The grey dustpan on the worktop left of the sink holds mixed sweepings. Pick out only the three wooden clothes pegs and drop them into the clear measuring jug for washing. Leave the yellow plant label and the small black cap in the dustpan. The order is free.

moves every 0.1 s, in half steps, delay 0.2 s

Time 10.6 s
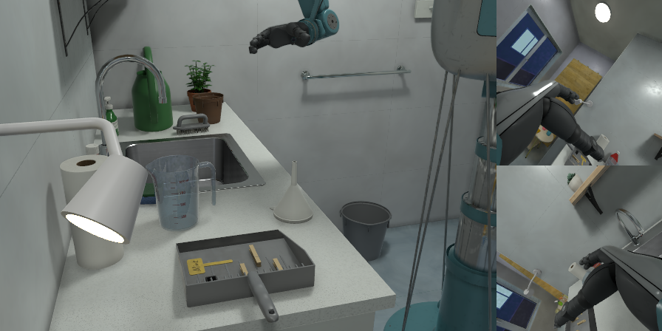C521 R516523508492510401402515510096t515488623i521606624m504606625e527450557 L619525411408500539537525589096t515512623i521394624m504394625e733519448

hold
R501502498
R501506491500496500500
R499512478502492501500
R501518463502488504500
R503524448503484507500
R502528434507478509500
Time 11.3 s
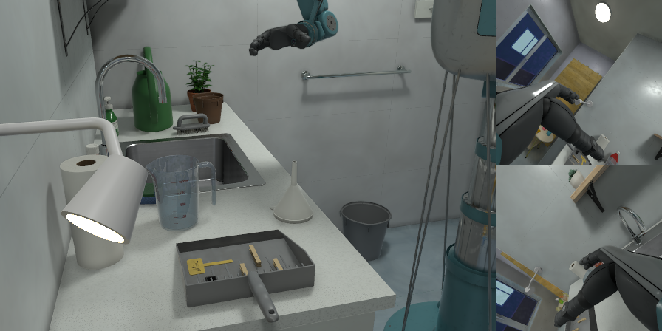C521 R516524506494511401401514507096t515488623i521606624m504606625e527451558 L619525411408500539537525589096t515512623i521394624m504394625e733519448

R500530421509474512500
R498532410510472518500
R494532401512470523500
R489530393516468528500
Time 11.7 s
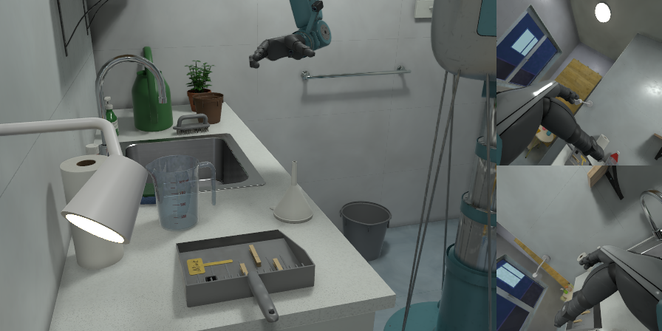C521 R517530492509514401401508492096t515488623i521606624m504606625e527458559 L619525411408500539537525589096t515512623i521394624m504394625e733519448

R482526389520470533500
R472520386522474537500
R462516387525476540500
R450510391527480544500
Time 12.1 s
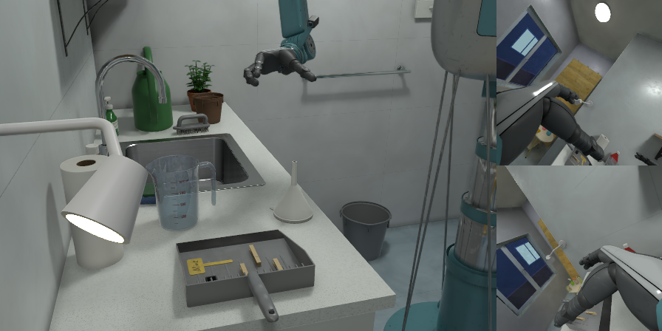C521 R515537469526528408405490470096t515488623i521606624m504606625e529469559 L619525411408500539537525589096t515512623i521394624m504394625e733519448

R440504397529484545500
R432498406531490542500
R426492417533494538500
R425490430533498534500
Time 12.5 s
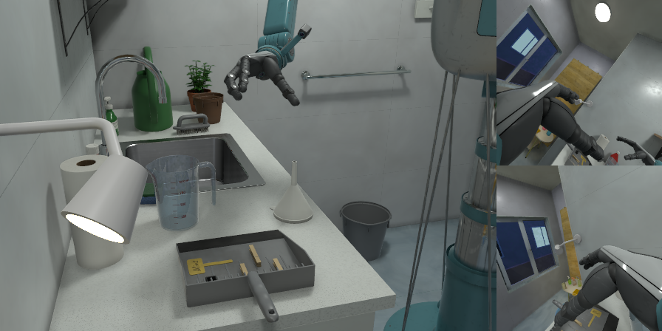C521 R505540446527553420418470452096t515488623i521606624m504606625e529481551 L619525411408500539537525589096t515512623i521394624m504394625e733519448

R427488443534500529500
R433488456533502522500
R440486464532502517500e503518437
R451486473531502511500e503512439
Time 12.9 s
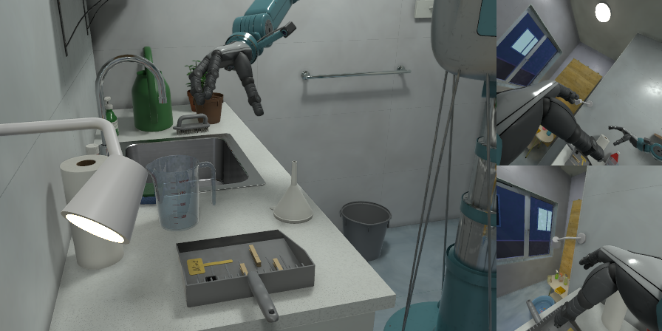C521 R490539431514576436428464441096t515488623i521606624m504606625e529489538 L619525411408500539537525589096t515512623i521394624m504394625e733519448

R463488480526502506500e502508445
R473490486523502504500e503502453
R483492490520500502500e502500462
R489492491515500502500e502498469
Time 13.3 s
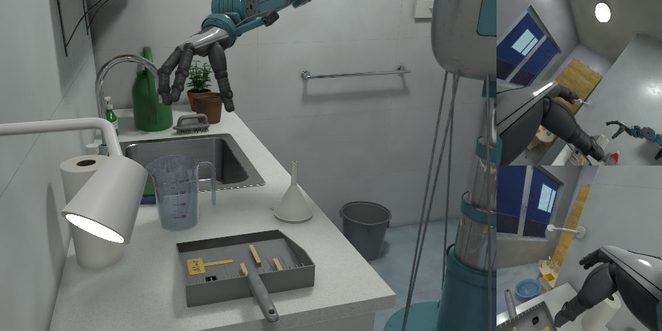C521 R479537426506589455430471435096t515488623i521606624m504606625e530491525 L619525411408500539537525589096t515512623i521394624m504394625e733519448

R494496494511500502500e502500478
R497496498e500500488
R500498500503500499500
hold
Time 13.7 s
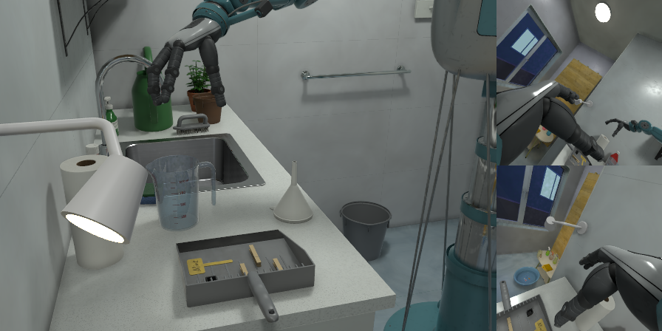C521 R476535424505594465430478432096t515488623i521606624m504606625e530491518 L619525411408500539537525589096t515512623i521394624m504394625e733519448

R500500500
hold
R500502500
R500508500e503512499 L500506500e503504495
R500520500e504526498 L500518500e504514489
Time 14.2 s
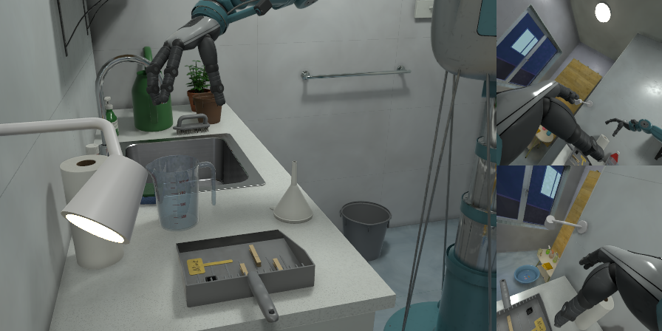C521 R476535424505594466430479431096t515488623i521606624m504606625e530491518 L619525411408500539537525589096t515512623i521394624m504394625e733519448

R500532500e504540498 L500532500e505526487
R500542500e504548498 L500544500e504534489
R500552500e505552496 L500552500e502538489
R500552500e505552496 L500550500e501538491
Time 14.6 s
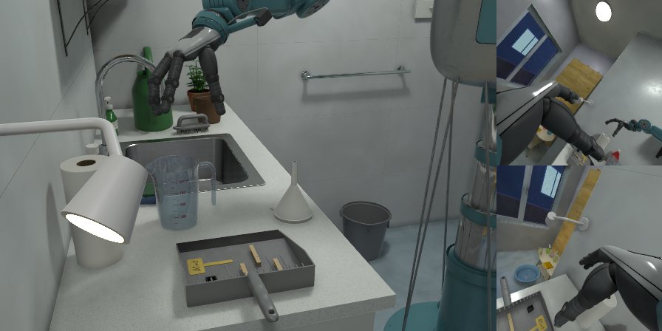C521 R476541425505594467430479431096t515488623i521606624m504606625e531496517 L619530411408500539537525589096t515512623i521394624m504394625e733522446

R500546500e502548497 L501544498e502538492
R498540499e500546500 L500542500e502538492
R500540500e498546499 L500542500e502538492
R500538500e497544501 L500538500e502538492
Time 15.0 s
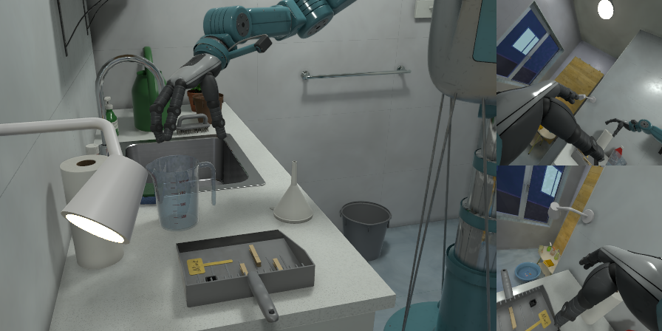C521 R476551425505594467430479431096t515488623i521606624m504606625e532507517 L619540411408500539537525589096t515512623i521394624m504394625e734530444

R500538500e497544501 L500538500e502538492
R500542500e498546499 L500540500e502538492
R500542500e500546500 L500540500e502538492
R500542500e500546500 L500542500e501538494
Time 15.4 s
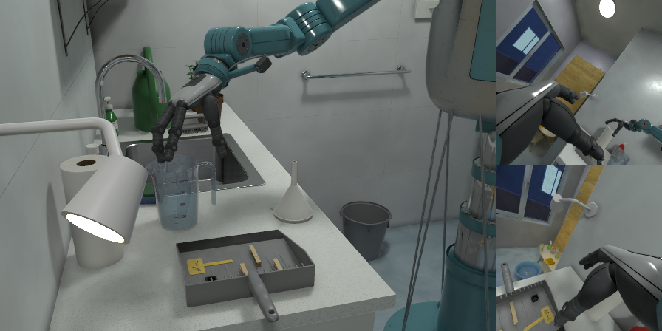C521 R476560424505594466430479431096t515488623i521606624m504606625e531517517 L619549411408500539537525589096t515512623i521394624m504394625e734539443

R500538500e497544501 L500540500e501538494
R500538500e497546501 L500538500e502538492
R500540500e500548500 L500540500e503538490
R500536500e499546502 L500536500e503536490
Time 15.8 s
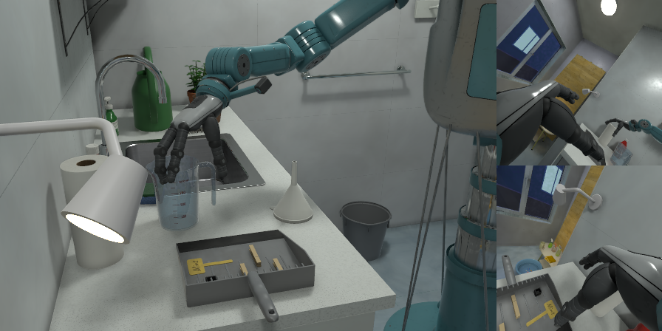C521 R476569424505594467430479431096t515488623i521606624m504606625e531527517 L619558411408500539537525589096t515512623i521394624m504394625e734547441

R500526500e496542502 L500526500e506534490
Re496526502 L500514500e505520491
Le503506495
hold
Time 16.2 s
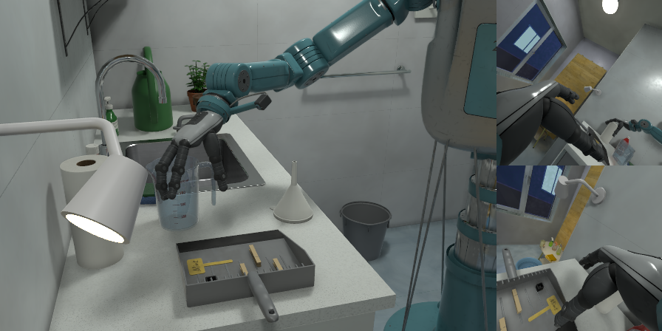C521 R476576424505594467430479431096t515488623i521606624m504606625e531537517 L619565411408500539537525589096t515512623i521394624m504394625e735554439

hold
hold
hold
Ri499500500m500491500 L500500500
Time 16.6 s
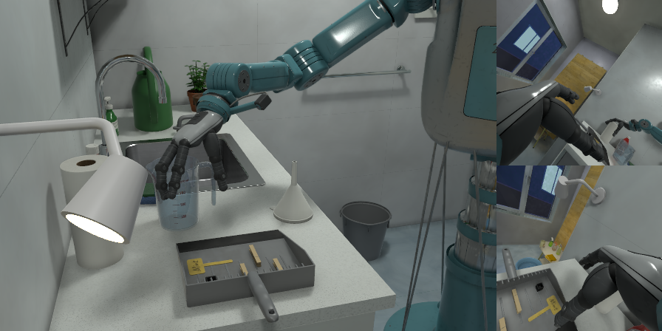C521 R476575424505594466430479431096t515488623i521606624m504606625e531538517 L619565411408500539537525589096t515512623i521394624m504394625e736555438

Ri497500500m500470494
R500502500i495500500m501447474
Ri495500500m502448453
Rm502468456
Rm501489473
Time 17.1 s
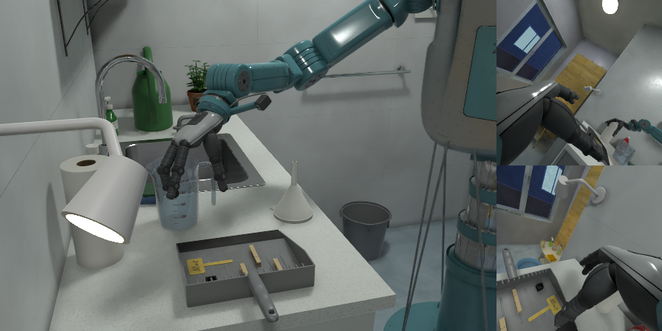C521 R476575424505594466430479431087t515488623i518606624m505575619e531538517 L619565411408500539537525589096t515512623i521394624m504394625e736555438

hold
hold
hold
R505508496499504497500t500503501i500491502
